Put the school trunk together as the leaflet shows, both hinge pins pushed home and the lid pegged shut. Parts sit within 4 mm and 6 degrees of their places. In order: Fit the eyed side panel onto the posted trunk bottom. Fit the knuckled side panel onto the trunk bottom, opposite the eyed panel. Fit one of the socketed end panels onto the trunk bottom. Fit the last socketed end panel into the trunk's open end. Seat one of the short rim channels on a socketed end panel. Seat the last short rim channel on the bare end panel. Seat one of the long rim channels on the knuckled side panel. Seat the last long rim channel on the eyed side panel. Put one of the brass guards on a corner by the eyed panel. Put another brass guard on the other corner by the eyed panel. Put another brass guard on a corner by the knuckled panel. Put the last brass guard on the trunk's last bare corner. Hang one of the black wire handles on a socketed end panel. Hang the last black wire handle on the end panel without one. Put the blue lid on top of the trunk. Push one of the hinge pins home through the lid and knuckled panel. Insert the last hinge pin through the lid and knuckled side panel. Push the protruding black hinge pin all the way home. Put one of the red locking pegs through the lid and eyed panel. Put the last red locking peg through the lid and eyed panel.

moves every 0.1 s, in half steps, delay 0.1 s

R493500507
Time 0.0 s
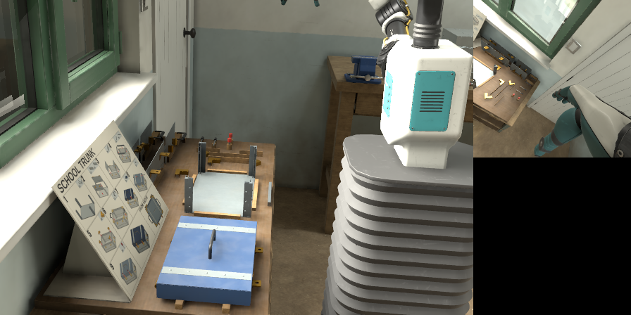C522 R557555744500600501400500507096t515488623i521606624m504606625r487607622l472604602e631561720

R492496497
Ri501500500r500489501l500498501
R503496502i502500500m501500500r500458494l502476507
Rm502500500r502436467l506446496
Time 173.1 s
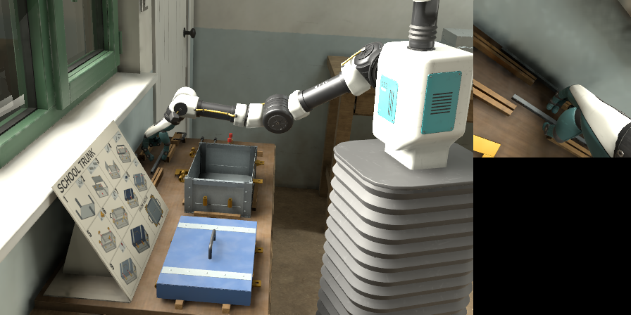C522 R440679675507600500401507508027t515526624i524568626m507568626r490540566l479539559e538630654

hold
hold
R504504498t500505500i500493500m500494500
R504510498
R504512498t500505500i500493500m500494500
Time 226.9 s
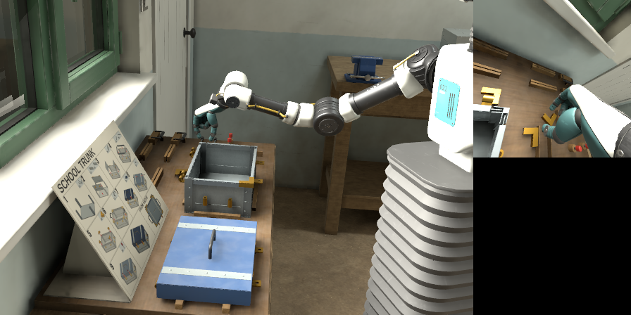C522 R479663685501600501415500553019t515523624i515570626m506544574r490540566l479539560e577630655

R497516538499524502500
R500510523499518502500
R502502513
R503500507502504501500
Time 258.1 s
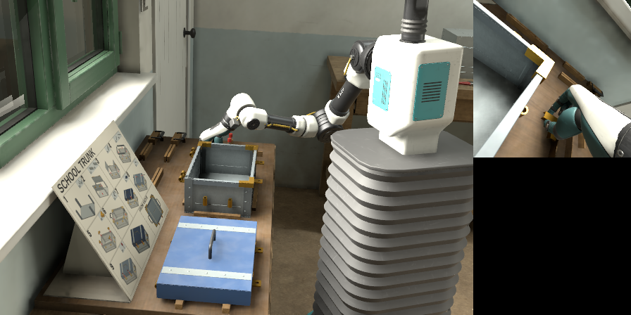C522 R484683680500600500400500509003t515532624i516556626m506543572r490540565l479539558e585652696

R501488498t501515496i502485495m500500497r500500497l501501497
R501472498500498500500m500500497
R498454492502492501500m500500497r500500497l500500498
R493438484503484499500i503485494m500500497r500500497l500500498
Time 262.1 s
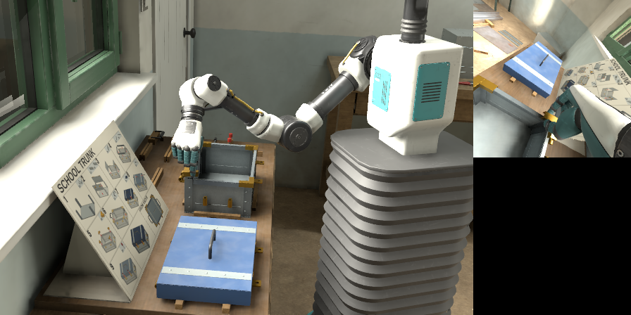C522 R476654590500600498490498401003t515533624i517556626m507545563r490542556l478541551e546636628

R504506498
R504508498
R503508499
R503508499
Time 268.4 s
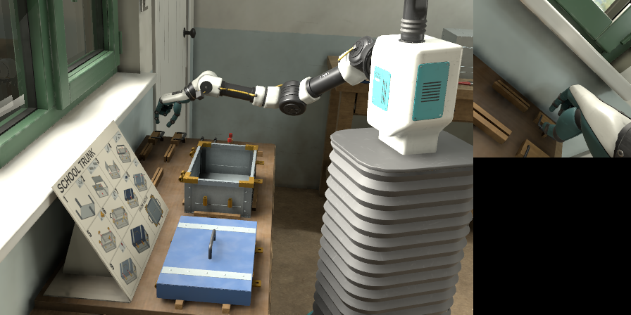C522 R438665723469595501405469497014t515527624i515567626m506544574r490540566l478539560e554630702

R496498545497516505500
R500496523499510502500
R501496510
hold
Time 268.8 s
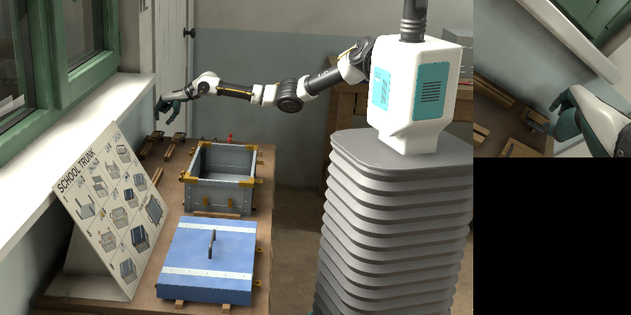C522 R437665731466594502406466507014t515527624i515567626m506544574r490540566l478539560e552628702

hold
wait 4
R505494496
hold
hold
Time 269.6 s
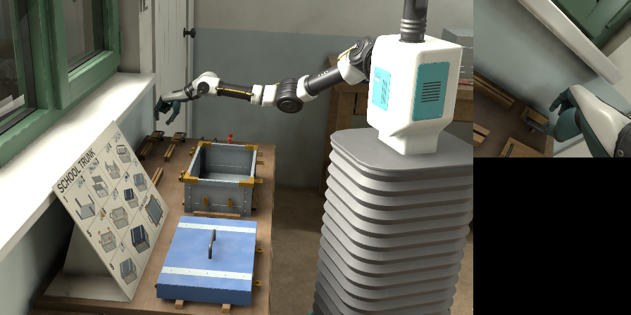C522 R437665731467594503406467507014t515527624i515567626m506544574r490540566l478539560e552628702

hold
R502516497500498500500
R500538496500496500500
R499554494
R498552496
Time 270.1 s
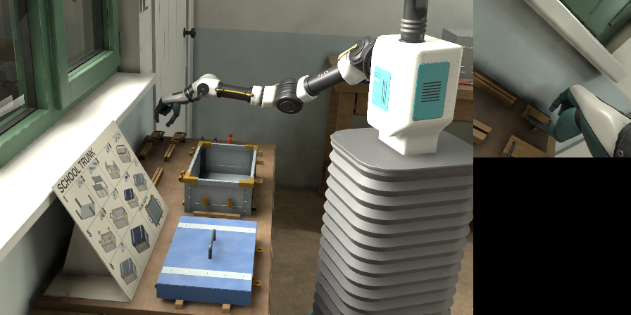C522 R437669731467594502406467506014t515527624i515567626m506544574r490540566l478539560e551629701

R502544497
R505530496
R506514499
R504502498
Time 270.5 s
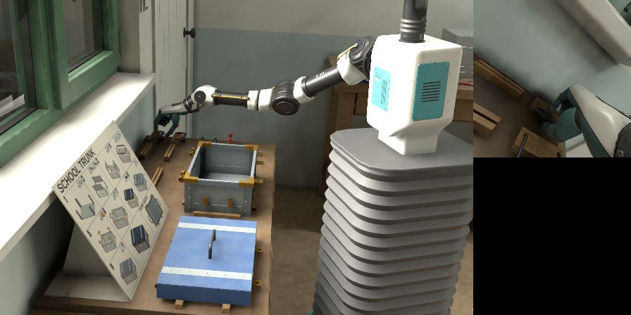C522 R436678731467594502406467506014t515527624i515567626m506544574r490540566l478539560e548629697

hold
hold
hold
Rt500505500i500494500
hold
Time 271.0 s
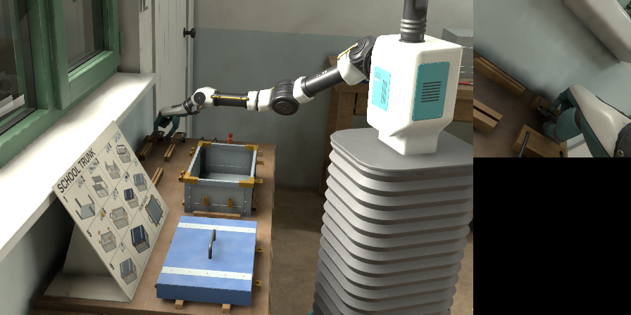C522 R436679731467594502406467506014t515527624i515567626m506544574r490540566l478539560e547628696

Rt500505500i500494500
Rt500505500i501493500
Rt500504500i501493500
Rt500504500i501492499
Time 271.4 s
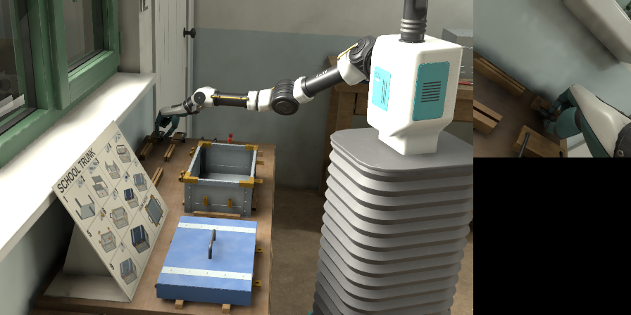C522 R436679731467594502406466506006t515532624i515562626m506544574r490540566l478539560e547628696

Rt500500499i501490499
Rt500503499i501492498
Rt501508498i502488496m500500498r500500498l501500499
Rt501510497i502489495m500500497r500500497l501500497
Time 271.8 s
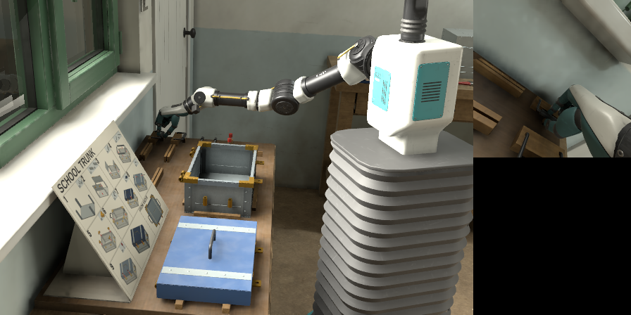C522 R436679731466594502406466506002t515534624i516558627m506544574r490540566l478539560e547628696

Rt501513497i502489496m500500497
Rt501515496i502488495m500500497r500500497
Ri503485495m500500497r500500497l500500498
Rt501514496i503483494m500500497l500500498
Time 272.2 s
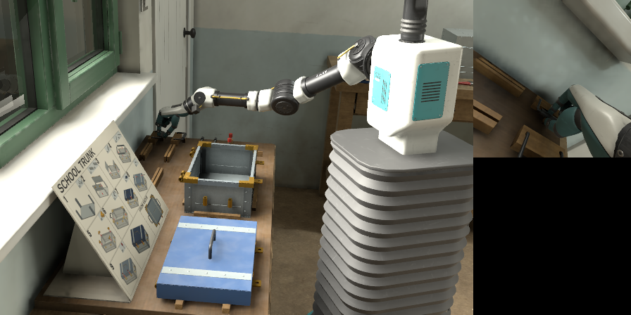C522 R436679731467594502406467506000t515536624i516557627m506544570r490540562l479539557e547628696

Rt501515495i503481493m500500497r500500497l500501498
Rt501511497r500498498l501499499
Rt502517494m500500498
Rt502518493
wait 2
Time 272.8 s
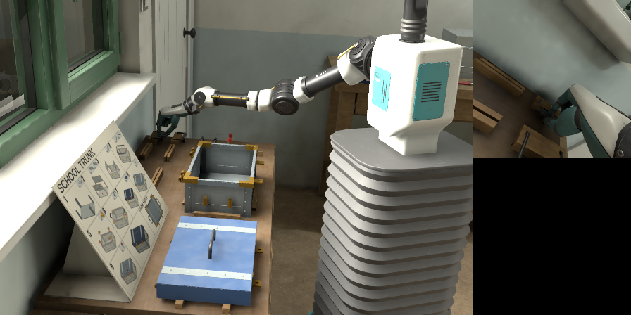C522 R436679731467594502406467506000t515536624i516557627m506544566r490538559l479538554e547628696

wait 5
R504480498
R504464498
R505454496500496500500
R510458492500490500500
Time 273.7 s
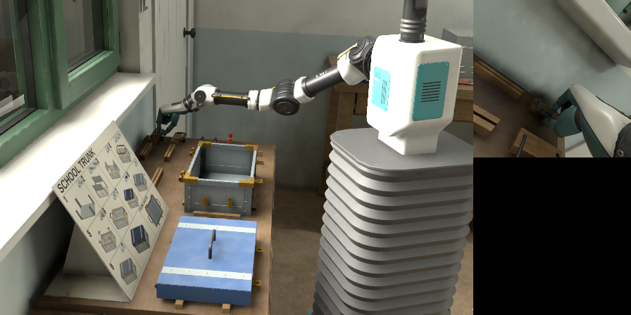C522 R436676730467594502406467506000t515536624i516557627m506544566r490538559l479538554e548629697

R523468479501482498500
R535478463501474498500
R547482451502466497500
R551482445502460497500
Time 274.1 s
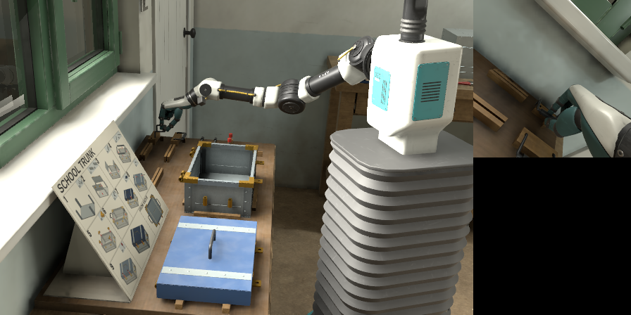C522 R440671726468595499406468493000t515536624i516557627m506544566r490538559l479538554e554629703

R555482442502458497500
R556484441500458496500
R558486442500458496500
R558486442500458496500
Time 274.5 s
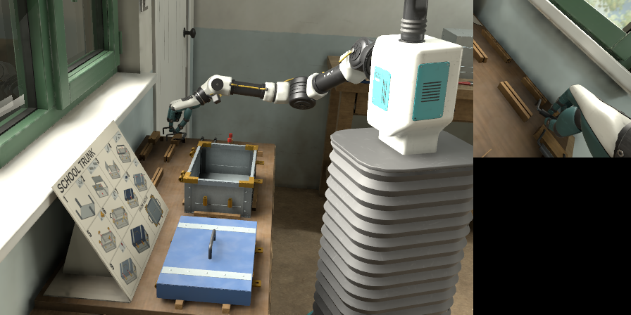C522 R450669715471596492410470468000t515536624i516557627m506544566r490538559l479538554e563628712

R559486443500456496500
R559486443500458496500
R562486442500458496500
R562486442499458497500
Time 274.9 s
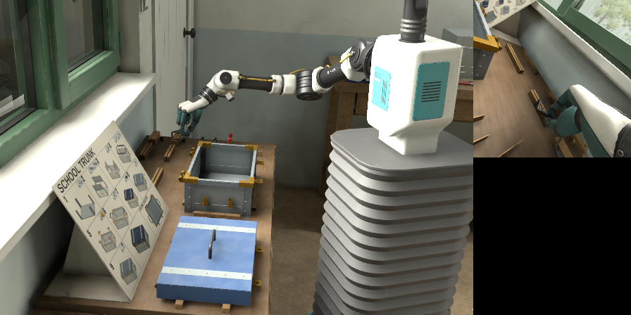C522 R461667704477596486421473444000t515536624i516557627m506544566r490538559l479538554e569623719

R562486442499456497500
R564486443501456498500
R565486441502458497500
R566486442500458496500
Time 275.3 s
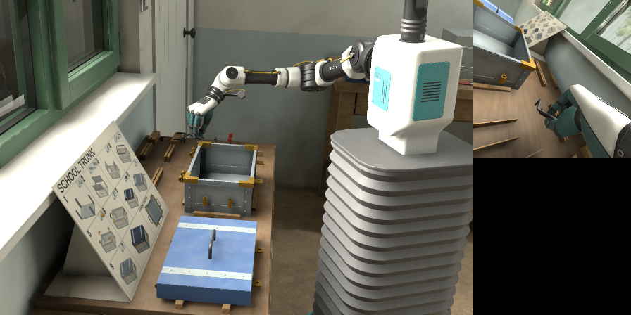C522 R473666693483597481440475424000t515536624i516557627m506544566r490538559l479538554e573617725

R566486442499458497500
R567486445498458499500
R568486443499458497500
R566486447499460497500
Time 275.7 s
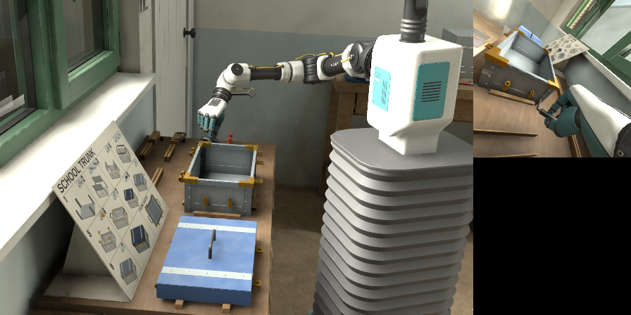C522 R486664682490597478462476411000t515536624i516557627m506544566r490538559l479538554e575611728

R563488452499464497500
R556490459498470499500
R543492468498476499500
R531494477500484500500
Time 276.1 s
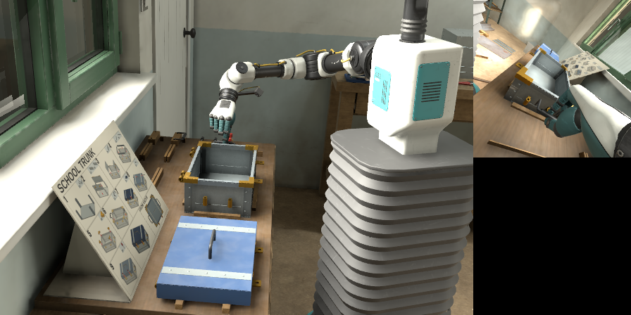C522 R498662673497597476483476404000t515536624i516557627m506544566r490538559l479538554e576608729

R517496487500490500500
R509496494
hold
hold
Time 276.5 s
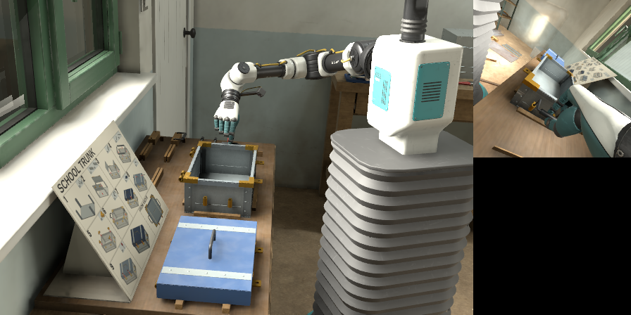C522 R501662671498597476489476404000t515536624i516557627m506544566r490538559l479538554e576607730

hold
hold
hold
R500498500
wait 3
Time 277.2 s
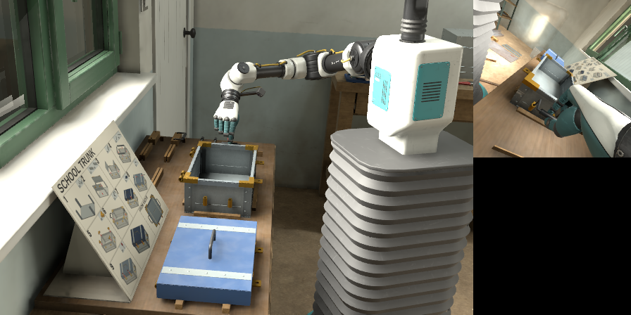C522 R500662671498597476489476404000t515536624i516557627m506544566r490538559l479538554e576608730

R501500498496498502500
R502504501491498504500
R502506504488498504500
R502508504489498503500
R502508501
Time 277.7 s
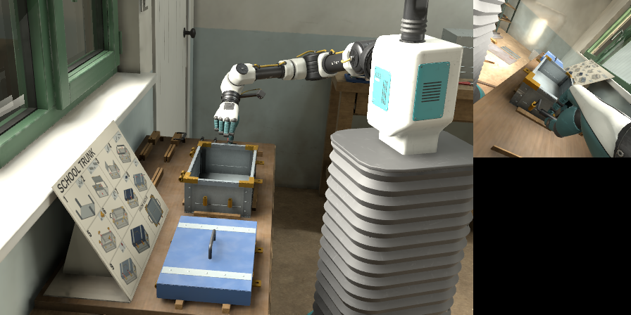C522 R500663672497596471490471405000t515536624i516557627m506544566r490538559l479538554e576608730

R502508497
hold
R501500494
R501500494
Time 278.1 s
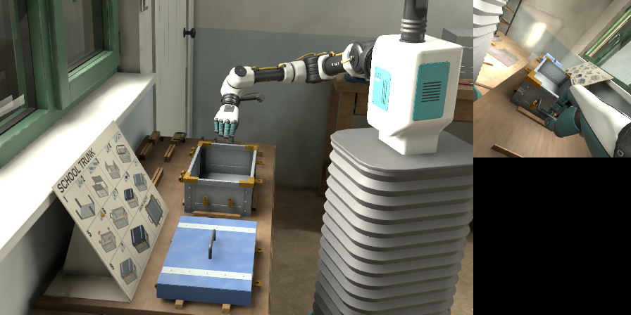C522 R500665672497595469491468406000t515536624i516557627m506544566r490538559l479538554e576611729

R503500492
R502502497
R501504498
R502504501
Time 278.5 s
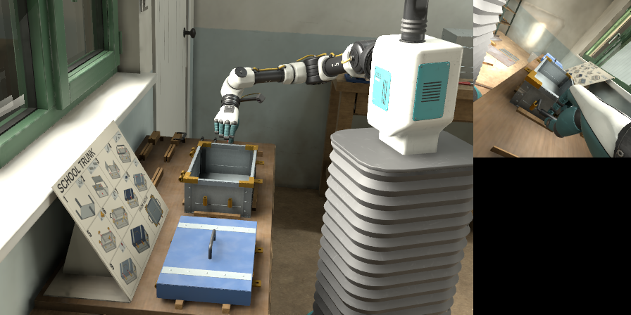C522 R500666671497595469491468406000t515536624i516557627m506544566r490538559l479538554e576612728

R502504501
hold
R501500498
hold
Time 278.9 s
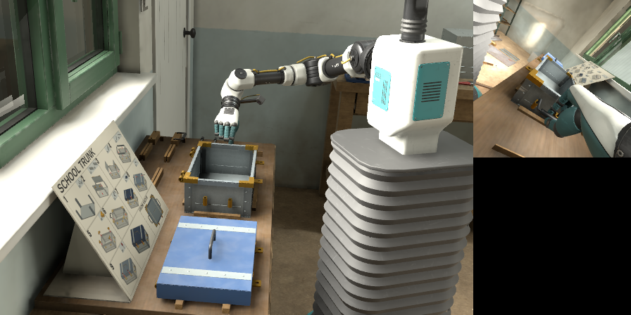C522 R501667671497595469491468406000t515536624i516557627m506544566r490538559l479538554e577613728

hold
hold
R501498498
R501502498
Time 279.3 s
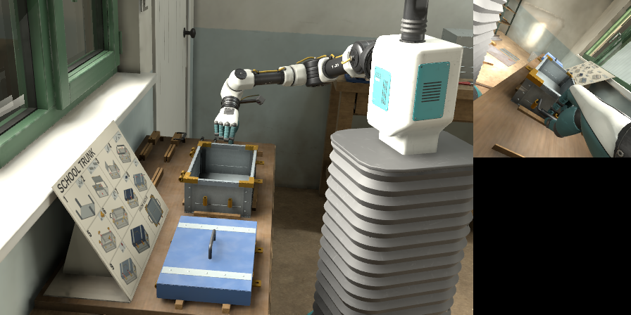C522 R500667671497595469491468406000t515536624i516557627m506544566r490538559l479538554e577613728

R501506498
R503508499
R503508499
R503508499
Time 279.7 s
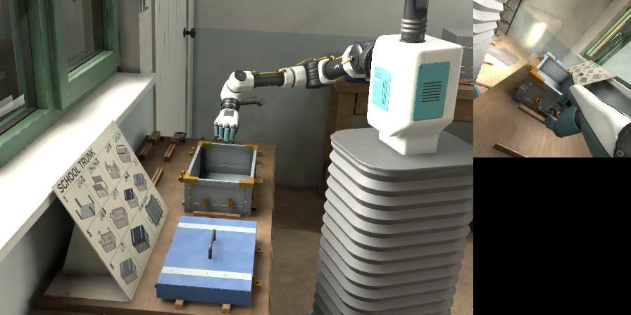C522 R500669671497595469491468406000t515536624i516557627m506544566r490538559l479538554e577615727

R501508498
R501508498
R503504499
R502498504
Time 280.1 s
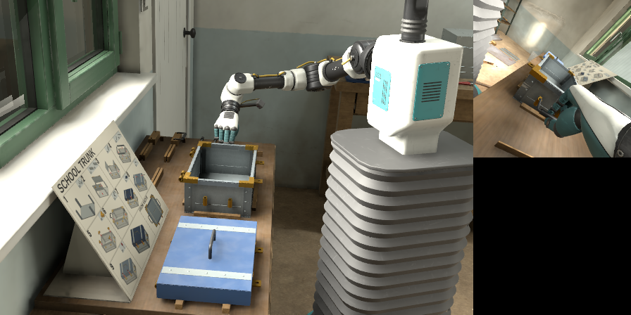C522 R501671671497595468491468406000t515536624i516557627m506544566r490538559l479538554e577617726

R503496507
hold
R501498506
R501498498
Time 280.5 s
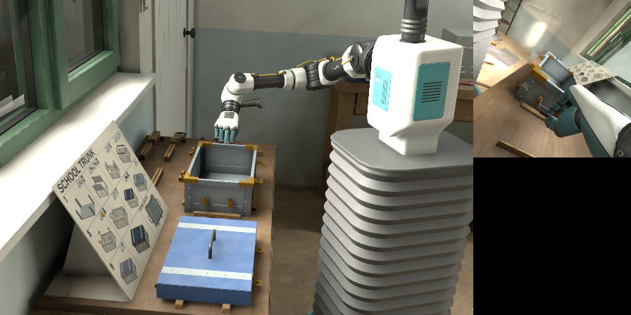C522 R501671671497595468491468406000t515537624i516558627m506544566r490538559l479538554e577616727

hold
hold
hold
hold
hold
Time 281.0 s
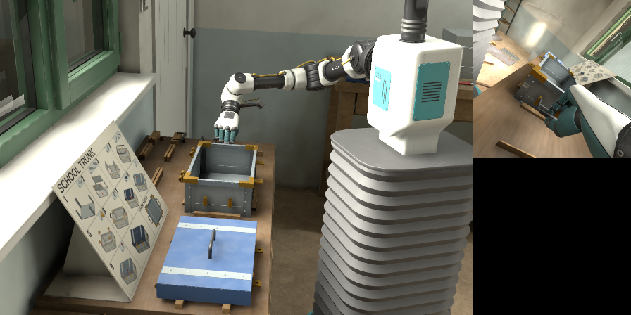C522 R501671671497595468491468406000t515537624i516558627m506544566r490538559l479538554e577616726

R502496501
R501496503
R501496503
R501496503
hold
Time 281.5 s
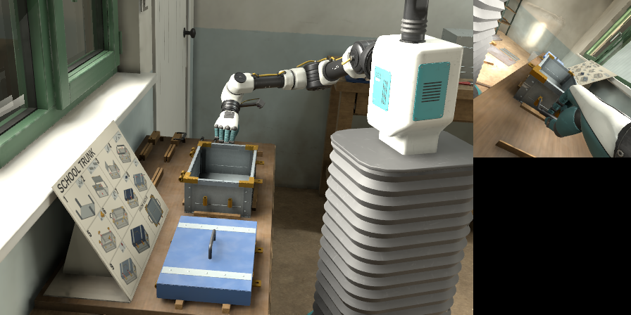C522 R501671671497595468491468406000t515538624i516558627m506544566r490538559l479538554e577616727

hold
R501496503t502512496i503485495
Rt501504499i501495499
R501494503t500499500i500501500
Rt500496500i499502499
Rt500494500i499503499
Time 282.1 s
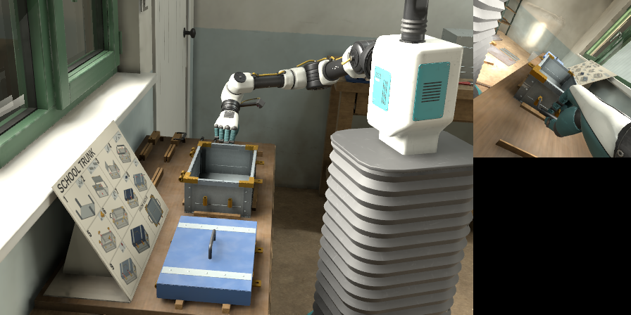C522 R501670672497595468491468406000t515538624i516561628m506544566r490538559l479538554e577616727

R501492498t500492500i499508498m500499503r500500502l500500502
R502478497i499507498m500500505r500501505
R502466497i500503499m500500505l500501504
R502462497i500499500m500500505
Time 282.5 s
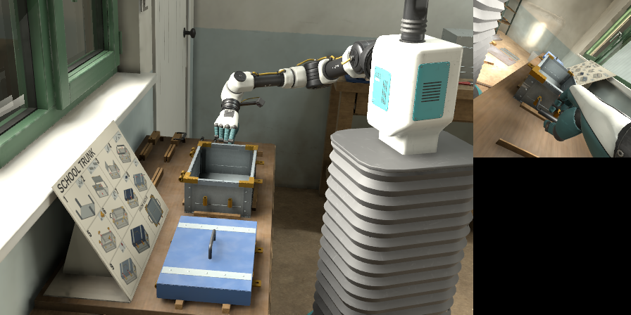C522 R501668672497595469491469405011t515530624i515568625m506543570r490539562l479538556e577612728

R503468499i500497501m500500502l500501503
R503478499t500500501i500497500m500500502r500501501
Ri500498500r500501501l500500501
R501494498r500501501
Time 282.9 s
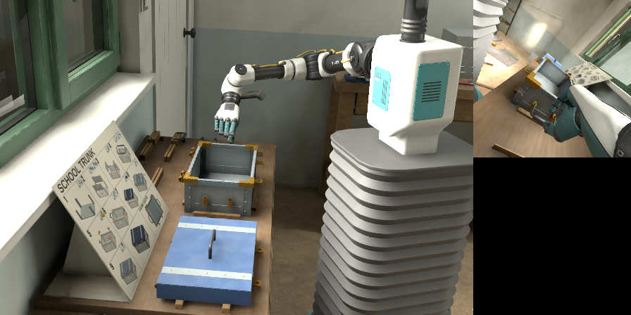C522 R501663672497595469491469405011t515529624i515566626m506543573r490539565l479539559e576607730

Rm500500501
Rr500500501
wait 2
R488498511497510498500t500498500i500502500
R473500528493520496500
R461502544493530493500
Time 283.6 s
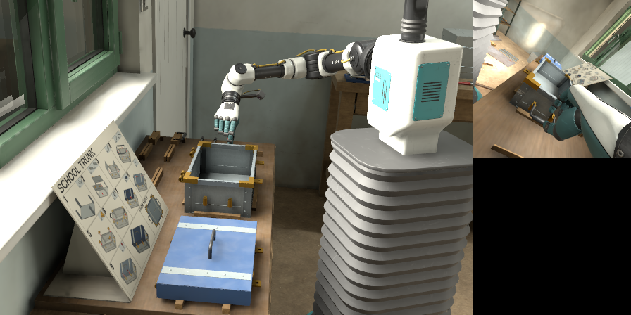C522 R500663673496595468489468406010t515529625i515565626m506543574r490540566l479539559e576607730

R457502551491534492500
R455500554489538491500
R455500554489538491500
R455500557489538491500
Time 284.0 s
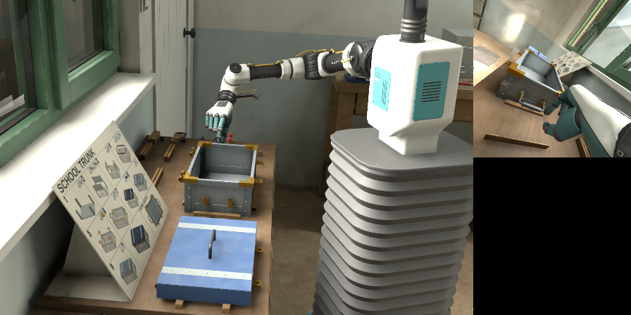C522 R492664682494593463468463413013t515527625i515567626m506543574r490540566l479539559e576608730

R458502556489538491500
R458502556488538493500
R458500556488538493500
R460498557488538493500
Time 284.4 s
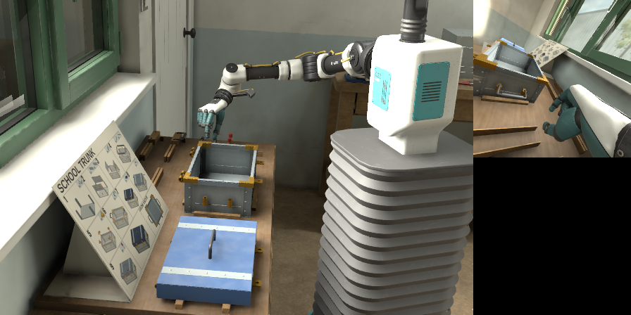C522 R483665693490590458445460427013t515527625i515567626m506543574r490540566l479539559e575609729

R462498557487538490500
R462500557487538490500
R463500555487538490500
R465500556486536492500
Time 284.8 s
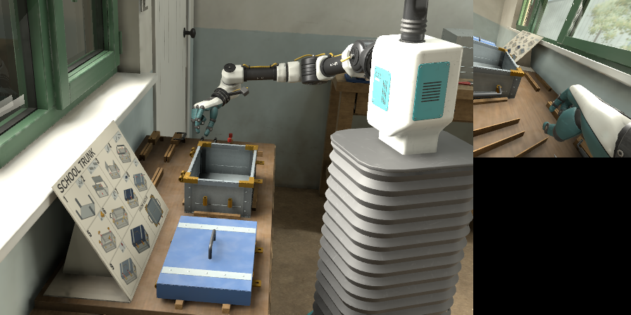C522 R475665704485587453426458447013t515527625i515567626m506543574r490540566l479539559e573612727

R466498554486536492500
R468498555485536490500
R468498555485536490500
R469498554484536492500
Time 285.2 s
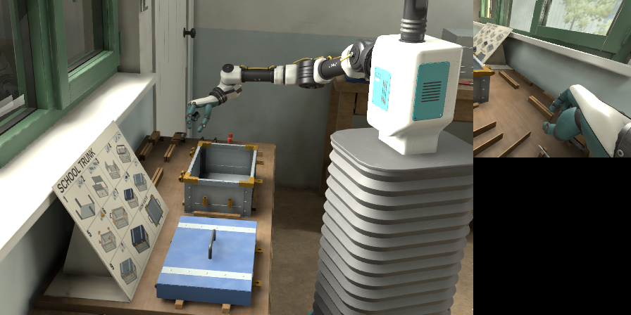C522 R467665715479584449413460470013t515527625i515567626m506543574r490540566l479539559e571614725

R471498550484534492500
R477498545485530493500
R480498539488528493500
R486496529492522495500
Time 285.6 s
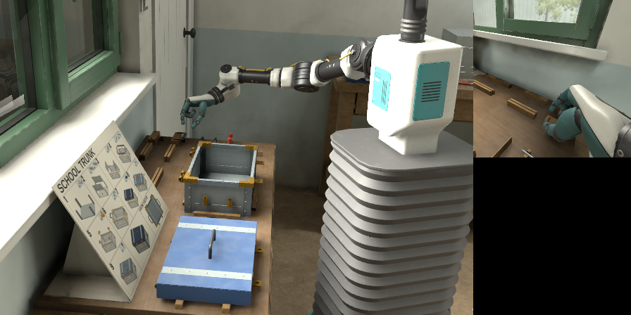C522 R461666725472579446407463495013t515527625i515567626m506543574r490540566l479539559e567616722

R490496520493516496500
R496496510
hold
hold
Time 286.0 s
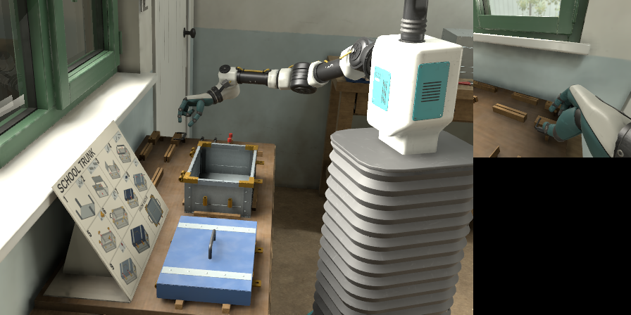C522 R458666730468577445406466507013t515527625i515567626m506543574r490540566l479539559e564617720

R504494498
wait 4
R507494497
R508494495
hold
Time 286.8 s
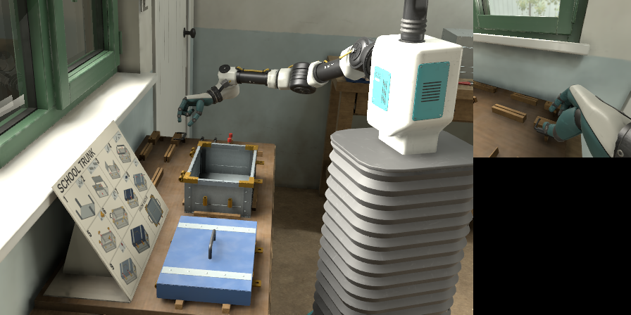C522 R458666730468577445406466507013t515527625i515567626m506543574r490540566l479539559e564617720

hold
R502494497
hold
R503494495
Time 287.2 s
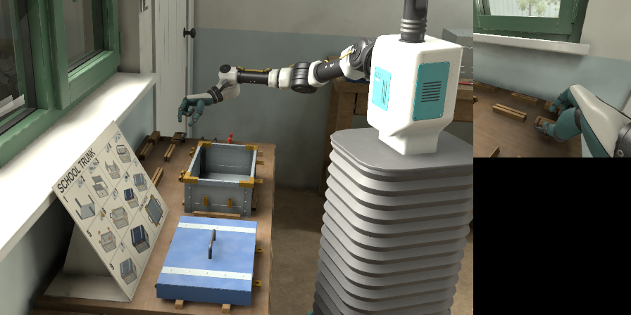C522 R458665730468577445406466507013t515527625i515567626m506543574r490540566l479539559e565617721

R504494490 B499497500
R502494485 B498494500
R501496479 B496491500
R500498474 B495490500
